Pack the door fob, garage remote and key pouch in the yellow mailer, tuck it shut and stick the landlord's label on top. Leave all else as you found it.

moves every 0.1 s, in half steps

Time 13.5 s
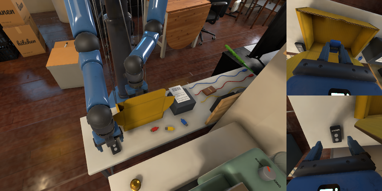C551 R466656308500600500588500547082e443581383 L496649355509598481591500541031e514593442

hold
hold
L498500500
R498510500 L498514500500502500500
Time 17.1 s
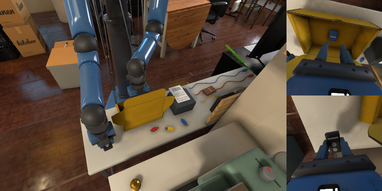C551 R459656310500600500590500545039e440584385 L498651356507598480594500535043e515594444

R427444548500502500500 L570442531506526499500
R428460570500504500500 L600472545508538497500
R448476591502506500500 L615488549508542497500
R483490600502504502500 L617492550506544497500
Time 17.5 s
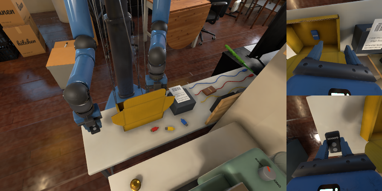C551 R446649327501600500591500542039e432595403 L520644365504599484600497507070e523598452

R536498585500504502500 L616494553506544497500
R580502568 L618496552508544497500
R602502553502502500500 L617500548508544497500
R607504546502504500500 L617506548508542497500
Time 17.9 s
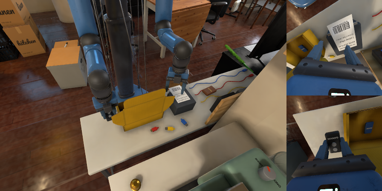C551 R464649342499600500592501540039e434598415 L546644377500599487596496473070e529600460

R604504542 L615512549508542497500
R595504540 L613516551508544497500
R574502531500502498500 L613520551508542497500
R550500520 L615524551507542495500
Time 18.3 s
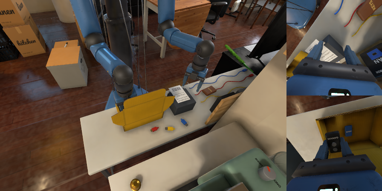C551 R482650349499600500592501538039e439598417 L571648388499600493583497444070e534600462

R524498510 L615528549505542495500
L615528547506542497500
L613528547508542497500
L604526544507538495500
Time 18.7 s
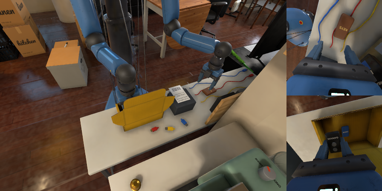C551 R484649350500600500592500538039e440598417 L596654398499600498560499420070e542598459

R500500500 L581520536506530497500
L555512526504520497500
L528506512502510498500
hold
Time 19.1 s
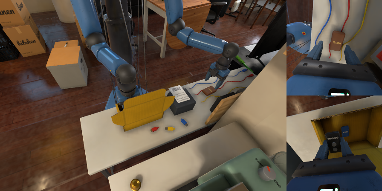C551 R484649350500600500592500538039e440598417 L606656403499600500549500413070e548596458

hold
hold
hold
R498528500 L503520493500502500500
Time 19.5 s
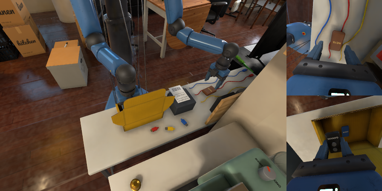C551 R484650350500600500592500538039e440598417 L606657402500600500549500413070e548596457

R494560499 L506540487
R494572499 L504546487500502500500
R498570498 L502546489
R500556500 L503540493500502498500
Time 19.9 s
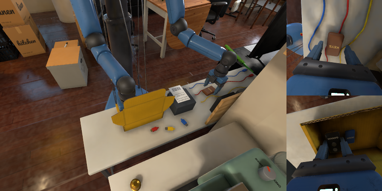C551 R483666350500600500592500538039e440598416 L607667400500600500548500412070e550595455

R500536500 L502532500
R500516502 L500518502
R500504502
hold
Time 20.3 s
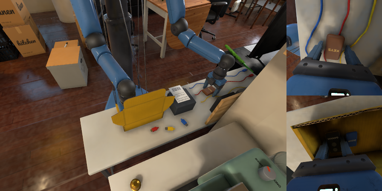C551 R483669350500600500592500538039e440598416 L607671400500600500548500412070e551594454

hold
R500498500500498500510 L498500500500500500474
R500498500500498500508
hold
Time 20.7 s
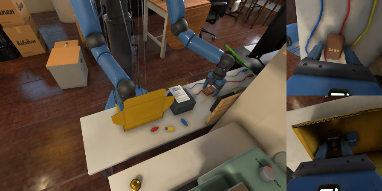C551 R483669350500600500592500539048e440598416 L607671400500600500548500412070e551595454

hold
hold
hold
hold
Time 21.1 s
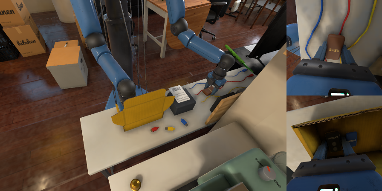C551 R483669350500600500592500539047e440598416 L607671400500600500548500412047e551595454

hold
R500496500 L500494500
R500470500 L498466500500500500496
R498440500 L491438497500496500500
R498412500498500498500 L459430484500482502500
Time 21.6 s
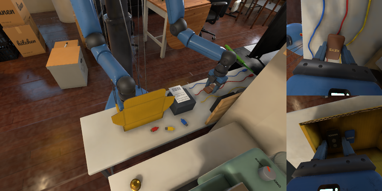C551 R483663350500600500592500539047e439598417 L606664399501600500549500413047e549595455

R496394503495496497475 L425434471500468502500
R489388508493482497500 L405440462500462500500
R480390513492468499500 L398446459500458500500
R474394514486458500500 L396452460500456502500
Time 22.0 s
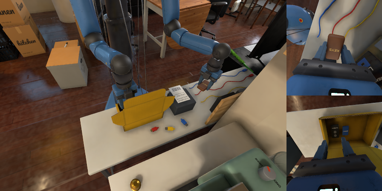C551 R481638351503600494586501551039e437599420 L587650392501600500571499429046e541598457

R473402510482450499500 L396454458500456502500
R477426496482444503500 L394458456500454502500
R482452478485442506500 L392466456500454500500
R486476464489442510500 L390478455500452500500
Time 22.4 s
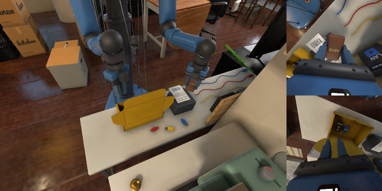C551 R476622351506598483559510580022e435600422 L564641383501600500591499458046e535598455

R491490455496442511500 L389490453498452502500
R494496452498444512500 L389504453498452502500
R495498454498444512500 L387514453500452502500
R493498455500444512500 L390522455500452502500
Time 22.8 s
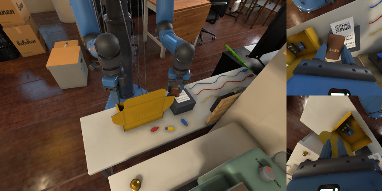C551 R474620340505598483518516597022e438598414 L539641373500600500600500493046e529597450

R493498455502444510500 L390528457498454500500
R495496456501444508500 L392530456498454500500
R496496460501446506500 L398526457498456502500
R495498466501458506500 L418520466500466502500
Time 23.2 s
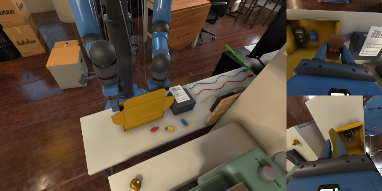C551 R473620331505599487475514596022e440594405 L516647363500600500596500528046e522594443

R496498476501472504500 L442516477500476500500
R498498490498486500500 L470508489498486500500
R500498500498496500500
hold
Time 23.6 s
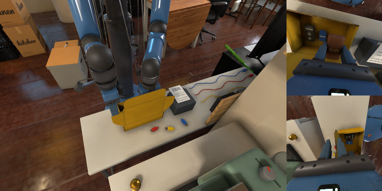C551 R472620327505599487462514591022e441593403 L508649360500600500592500539046e520592439

R502498502500500500500
L500500500
R500500498
L500500498
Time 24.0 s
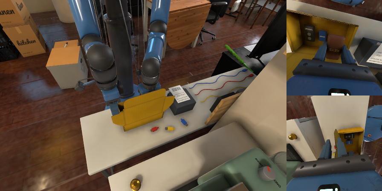C551 R472620327505599487462514591022e441593403 L508649360500600500592500539046e520592439

L500500498
hold
hold
L504528499500502500500
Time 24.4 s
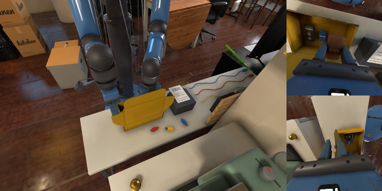C551 R472620327505599487462514591022e441593403 L508650360500600500592500539046e520592439

L506560501
L504572501
L500570500
L500554500
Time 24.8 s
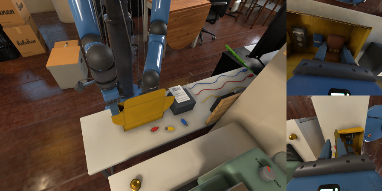C551 R472620327505599487462514591022e441593403 L509666360500600500592500538046e520592438

L500536500
L500518500
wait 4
L500498502
hold
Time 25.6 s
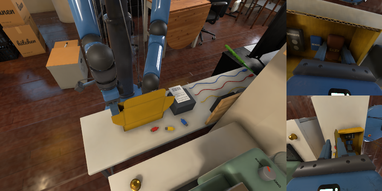C551 R472620327505599487462514591022e441593403 L509669360500600500592500538046e519591437

L500498502
hold
hold
hold
L500500500500500500511
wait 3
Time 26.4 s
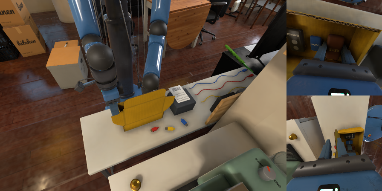C551 R472620327505599487462514591022e441593403 L509669360500600500592500538053e520591437

hold
hold
L500480502
L500450502
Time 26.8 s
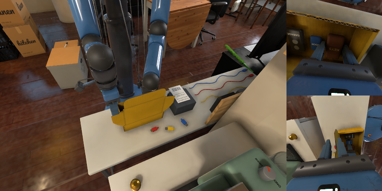C551 R472620327505599487462514591022e441593403 L509668360500600500592500538057e520592438

L500418500500502500500
L500392502500506500500
L505386507500520498465
L514392514497542496500
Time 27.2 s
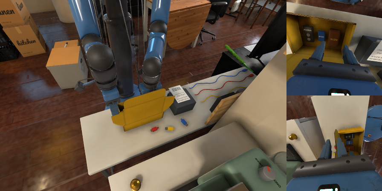C551 R472620327505599487462514591022e441593403 L509646361501600499595500531057e520593440

L521402517495556495500
L523408519493560493500
L525420514489562492500
L527432506484564490500
